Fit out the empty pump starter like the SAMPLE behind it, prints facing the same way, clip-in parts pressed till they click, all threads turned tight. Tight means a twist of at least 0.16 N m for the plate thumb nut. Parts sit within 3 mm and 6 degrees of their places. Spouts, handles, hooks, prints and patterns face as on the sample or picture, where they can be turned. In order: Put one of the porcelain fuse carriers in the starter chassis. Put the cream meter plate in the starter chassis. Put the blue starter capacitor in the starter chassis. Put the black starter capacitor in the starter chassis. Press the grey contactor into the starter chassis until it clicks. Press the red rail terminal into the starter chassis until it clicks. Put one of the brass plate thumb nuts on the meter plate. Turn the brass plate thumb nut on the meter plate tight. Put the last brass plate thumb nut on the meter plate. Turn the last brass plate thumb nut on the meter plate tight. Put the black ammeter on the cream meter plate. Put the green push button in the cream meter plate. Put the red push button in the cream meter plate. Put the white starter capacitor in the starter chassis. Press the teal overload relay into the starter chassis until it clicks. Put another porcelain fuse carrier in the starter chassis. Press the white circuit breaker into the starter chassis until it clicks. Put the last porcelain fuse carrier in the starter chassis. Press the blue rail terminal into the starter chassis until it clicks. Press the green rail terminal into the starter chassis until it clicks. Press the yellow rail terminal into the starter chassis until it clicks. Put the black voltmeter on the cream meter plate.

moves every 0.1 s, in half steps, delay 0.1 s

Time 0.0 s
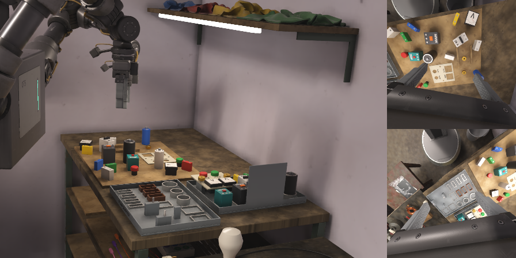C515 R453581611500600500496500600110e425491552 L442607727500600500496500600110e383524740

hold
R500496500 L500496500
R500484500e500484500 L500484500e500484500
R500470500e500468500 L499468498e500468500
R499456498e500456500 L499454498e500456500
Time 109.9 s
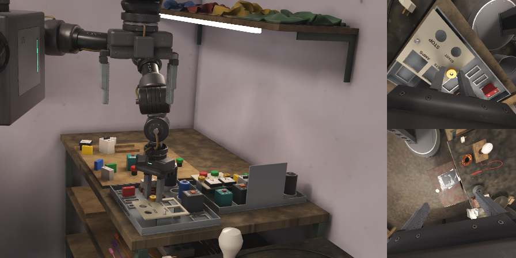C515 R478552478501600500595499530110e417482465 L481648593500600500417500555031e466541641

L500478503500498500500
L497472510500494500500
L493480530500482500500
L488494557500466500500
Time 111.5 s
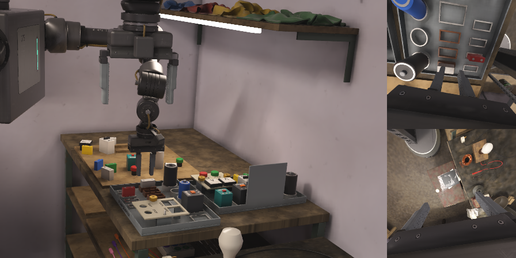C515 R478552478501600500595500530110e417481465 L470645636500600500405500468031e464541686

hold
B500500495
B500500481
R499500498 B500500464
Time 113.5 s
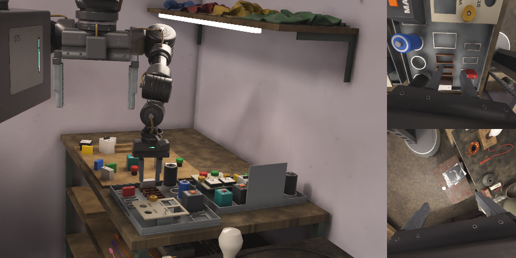C515 R461552462501600500599499517110e399481458 L475644623499600500403499476040e475540672

L491486607500438500500
L489482628500426500500
L488478637500420500500e442480632
L487478635500420500500
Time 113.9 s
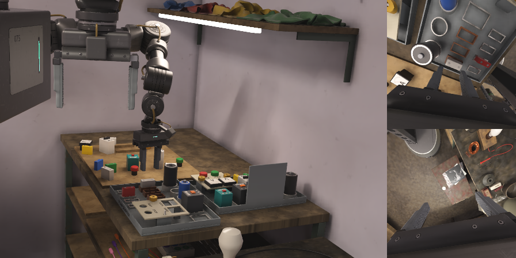C515 R461552463501600500599500517110e399481458 L473641645500600500423499436040e469539693

L487484635500418500500
L487490632501420502500
L489494634501420502500
L489498634503420500500
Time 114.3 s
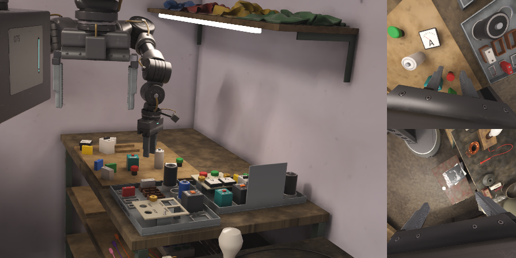C515 R461552462501600500599499516110e399481458 L471638672499600499471499404040e453537718

L489500634502422499500
L489500634502422499500
L488502637500420500500
L488506637501420502500
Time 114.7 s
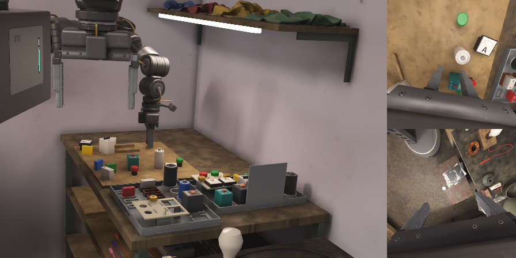C515 R461552463501600500599499517110e399481458 L468638700500600499527500404040e433539736

L489516634501420502500
L490526633502420499500
L489536634502420499500
L489540631502424499500
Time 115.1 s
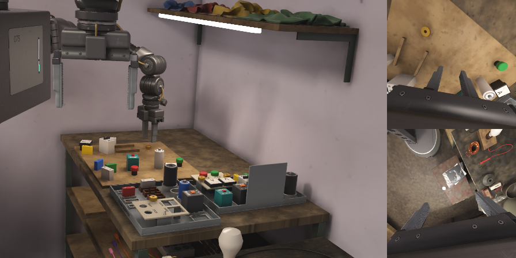C515 R461552463501600500599499516110e399481458 L466642728500600499575500434040e417542744

L490538616500432500500
L493532593502446499500
L497522560503464500500
L500510530503480500500
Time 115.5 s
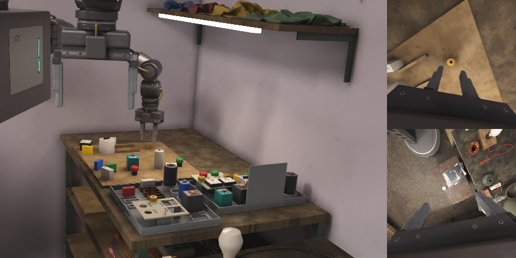C515 R461551463501600500599499517110e399481458 L464649750500600499596500473040e413545745

L502502509
hold
L499500498
hold
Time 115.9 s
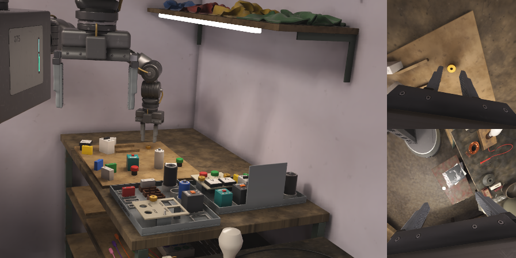C515 R461552463501600500599499517110e399481458 L464650752500600500598500478040e414545745

hold
L500508500
L502520499
L502532499
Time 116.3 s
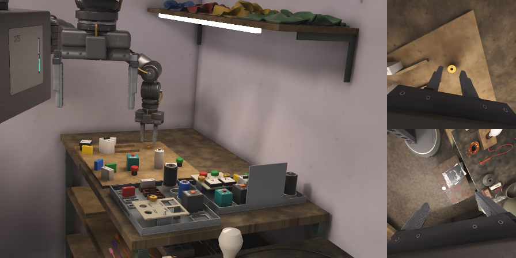C515 R461552463501600500599499517110e399481458 L464651752500600500598500478040e414545745

L500536500e521506492
L498528501
L500512500499500498471
L499504498
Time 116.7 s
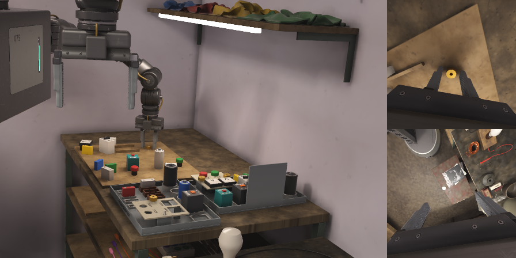C515 R461552463501600500599500516110e399481458 L464657752500600500598500478040e418547743

hold
hold
L500498500
L500492500
L500480500
